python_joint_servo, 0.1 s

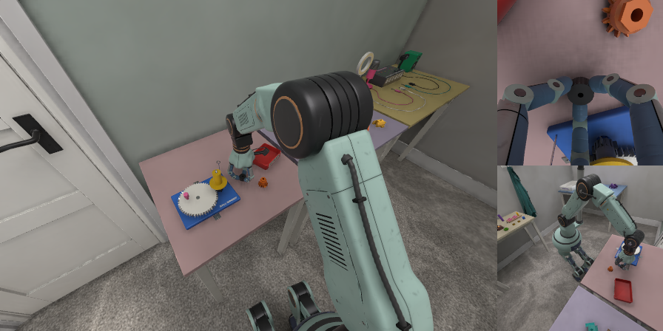R joints -1 29 90 -1 50 -138, 524 10 29, 0 -1 -100, -77 64 -1, 22, tips 0 -18 147, 17 9 146, -18 10 146. Torso joints 145. Base. Head -23 47. Camera 58 179 616, 63 -26 -73, -39 -92 0
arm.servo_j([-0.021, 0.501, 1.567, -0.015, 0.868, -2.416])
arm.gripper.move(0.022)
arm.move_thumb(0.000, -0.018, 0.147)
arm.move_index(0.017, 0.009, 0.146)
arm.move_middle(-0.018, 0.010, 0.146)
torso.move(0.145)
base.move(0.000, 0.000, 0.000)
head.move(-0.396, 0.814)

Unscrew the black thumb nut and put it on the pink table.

arm.servo_j([-0.022, 0.517, 1.574, -0.017, 0.842, -2.416])
arm.gripper.move(0.007)
arm.move_thumb(0.000, -0.005, 0.141)
arm.move_index(0.003, 0.000, 0.138)
arm.move_middle(-0.002, 0.001, 0.138)
